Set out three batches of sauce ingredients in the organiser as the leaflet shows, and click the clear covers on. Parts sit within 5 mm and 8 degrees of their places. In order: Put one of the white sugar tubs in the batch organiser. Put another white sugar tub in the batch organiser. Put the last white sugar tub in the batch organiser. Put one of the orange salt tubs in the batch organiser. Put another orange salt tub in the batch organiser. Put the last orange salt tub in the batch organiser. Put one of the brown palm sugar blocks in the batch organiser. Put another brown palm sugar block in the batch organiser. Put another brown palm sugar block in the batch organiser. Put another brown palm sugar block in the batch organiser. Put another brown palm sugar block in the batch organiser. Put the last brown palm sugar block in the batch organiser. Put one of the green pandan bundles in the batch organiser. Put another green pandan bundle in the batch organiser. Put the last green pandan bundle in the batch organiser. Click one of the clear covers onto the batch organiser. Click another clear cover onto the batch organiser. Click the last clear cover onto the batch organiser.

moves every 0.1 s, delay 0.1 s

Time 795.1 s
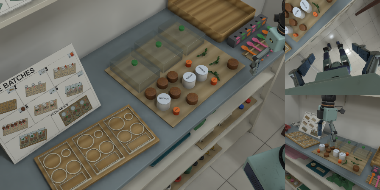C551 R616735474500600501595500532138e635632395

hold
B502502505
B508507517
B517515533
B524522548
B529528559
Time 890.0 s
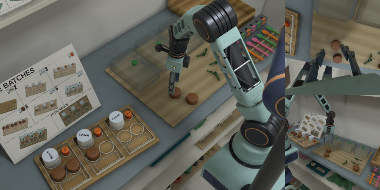C551 R535785499499600500531500595064e548651441

R506512505
R502509502
R500505500
hold
hold
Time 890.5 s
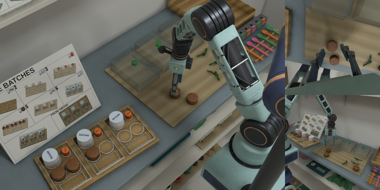C551 R536789501500600500531500595064e547653444

hold
hold
R499504500
R499509499499500500500
R500514499
R500515500
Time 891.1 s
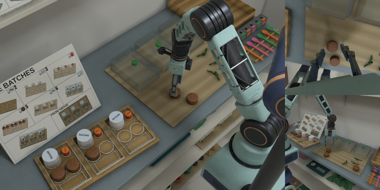C551 R536792501500600500531500595064e546655446

R500512500
R500507500
R500503500
R500501500
hold
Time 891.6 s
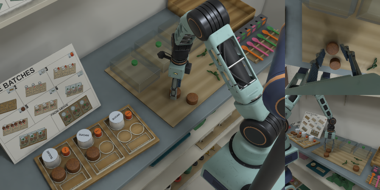C551 R536796501500600500531500595064e545657448

R500500500500500500480
hold
hold
hold
hold
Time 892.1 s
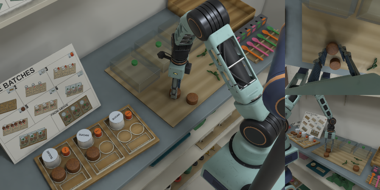C551 R536796501500600499531501595047e545657448

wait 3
R500496500
R499492500
R495486495500499500500
R489482489500498500500
R480480481500497499500e496489474
R473481474500496499500e494489471
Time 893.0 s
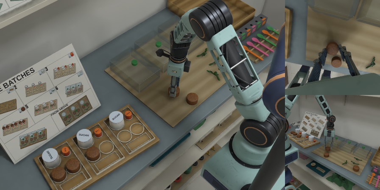C551 R533790497500600500529500596047e545653440

R468481469500496500500e496489470
R466482468500495500500
R464484466500495500500
R463486465500495500500
R464487465499495500500
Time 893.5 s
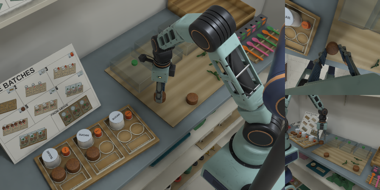C551 R514780480500600501520499598047e544648424

R464489466499495500500
R462490465500494501500
R463492464500494500500
R463493464499495500500
R462495464499495500500e489506482
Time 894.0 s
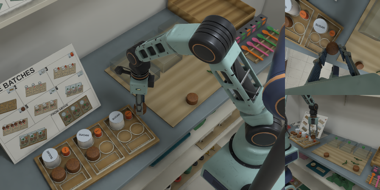C551 R494774460501600500510500599047e541647414

R462498464500495501500e487508482
R463502464500495501500e486509484
R464507465500494501500
R466512467500495500500
R472518473500496500500
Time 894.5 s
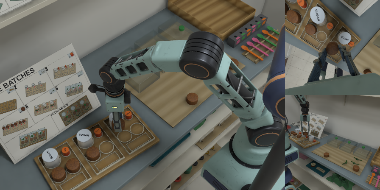C551 R472776439501600501499499600047e532654405

R479522480499497501500
R487523488499498501500
R494521495500499501500
R498516498
R500509500
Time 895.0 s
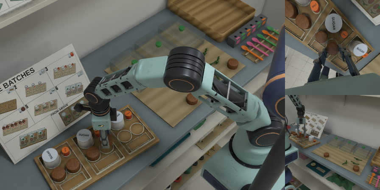C551 R465787433501600500496500600047e525661404

hold
hold
R500500500
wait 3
R500501500
R500504500
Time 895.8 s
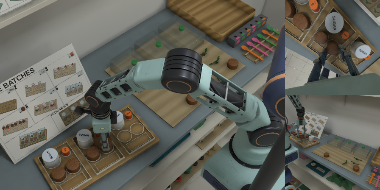C551 R465789433500600500496500600047e524661404

R500507500
R499509500
R499508500
R500507500
R501505500
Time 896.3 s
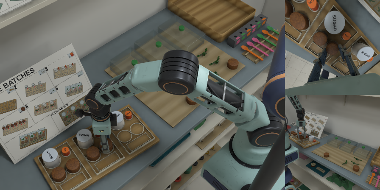C551 R465793433500600500496500600047e522664404

R500503500500500500512
R500502500
R500502500
hold
hold
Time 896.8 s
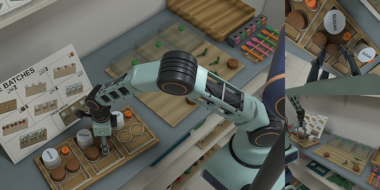C551 R465794433500600500496500600060e522664405

hold
R500496500
R500490500
R503483502e508491496
R508478505500501500504
R520479513500503500500
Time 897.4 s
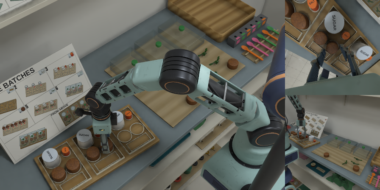C551 R467787434500600500497500600062e526660404

R533484522500505500500
R540489527500506500500
R543492530500506499500
R545494530500506499500
R546495530500506500500e519487512
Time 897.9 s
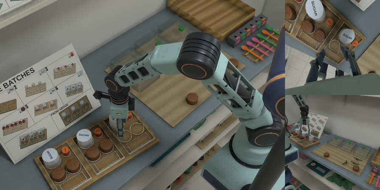C551 R485781447500600500506500600064e538650411

R545496530500507500500
R544497530500507499500
R545498531500506499500
R544499530500506499500
R545500530500506499500
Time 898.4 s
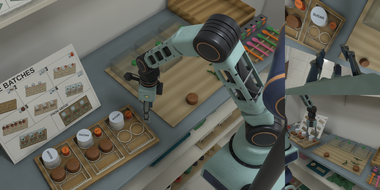C551 R510780463499600500518500598064e548644419

R545501530500506499500
R546501530500507499500e510498515
R544502530500507500500e508500515
R544504530501506500500
R543506529501506499500
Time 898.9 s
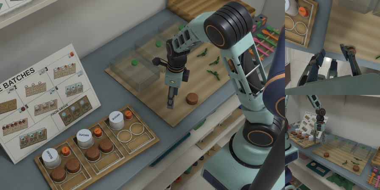C551 R535781480499600499530501595064e554643428

R540507526500506499500
R534509523500505499500
R524512516
R515514510501502500500
R507512505
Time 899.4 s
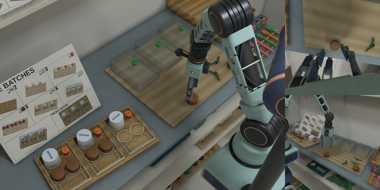C551 R554787492499600500538500592064e556646440

R502509501
R500505500
hold
hold
hold
hold
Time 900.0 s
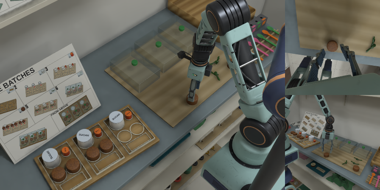C551 R554789492500600500539500592064e556648442

R500504500
R500509500
R500514500
R500515500
R500512500
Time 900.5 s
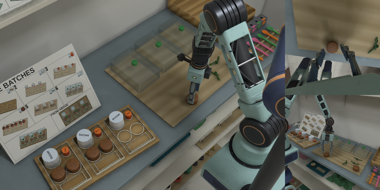C551 R554795492500600500539500592064e554650446

R500507500
R500503500
hold
hold
R500500500500500499480
hold
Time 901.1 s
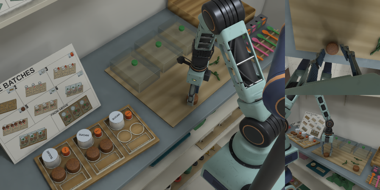C551 R554796492500600500539500592064e554651447

hold
hold
hold
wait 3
R500496500
R499491499
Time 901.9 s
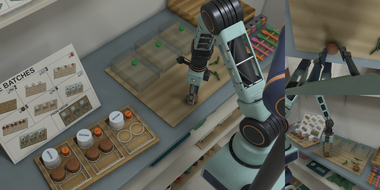C551 R554796492501600500539500592048e553651446

R493487495
R484484490
R474484483
R466486477e490493471
R460488473e488495470
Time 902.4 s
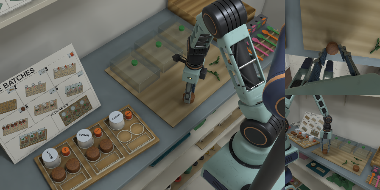C551 R544788485500600500539499592048e551647435

R456489472e489496472
R456492472e490498475
R456493471e490500477
R455494470e490501478
R455495470e489503479
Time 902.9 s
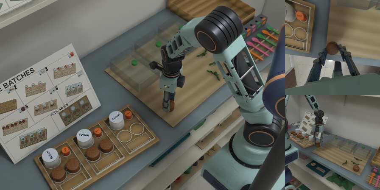C551 R522784471501600500539499592048e545646420

R455497470e487505480
R455499471e486507481
R455500471e485508483
R457501472e485509484
R461503474e485510486
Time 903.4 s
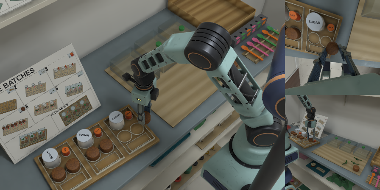C551 R495783454501600500539499592048e537650410

R467507477e485511488
R474510483e487511492
R482511489e489510496
R491510494e493507499
R497508498e496504501
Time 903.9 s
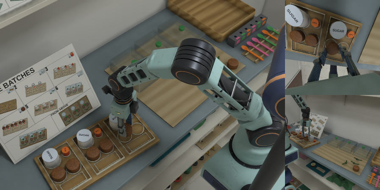C551 R483788445501600500539500592048e530656405

R500504500500500501500e498501501
R501501501
hold
hold
hold
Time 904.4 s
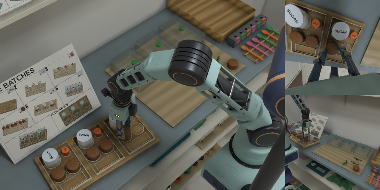C551 R483789445500600500539500592048e529656406

R500501500
R500503500
R500507500
R501509500
R501508501
R500506500
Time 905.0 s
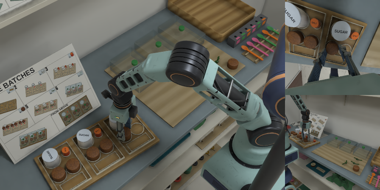C551 R483792445500600500539500592048e528658407

R500505499
R500504500500500500512
hold
hold
hold
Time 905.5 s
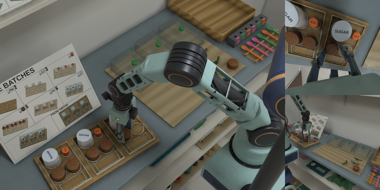C551 R483794445500600500539500592060e527659407

hold
hold
R500495500
R500490500
R503483502
R508479506500500500504
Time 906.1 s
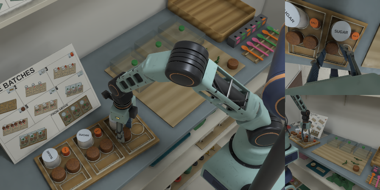C551 R483791445500600500539500592060e529656407

R520481516
R532486527
R539491532
R542493533e517489516
R542494533e515492516
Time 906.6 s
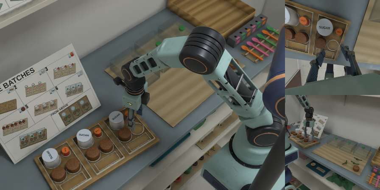C551 R500783459499600500539500592064e539649414

R543495535e515493518
R543496535e514494519
R543497535
R543497534
R543498534
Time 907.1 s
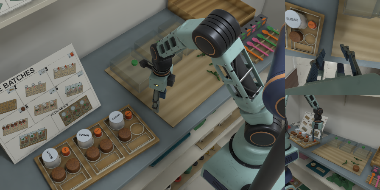C551 R524780478500600500539501592064e548645425

R542498534
R542499534
R543499535e508504522
R543500535e507505522
R542500534e509506524
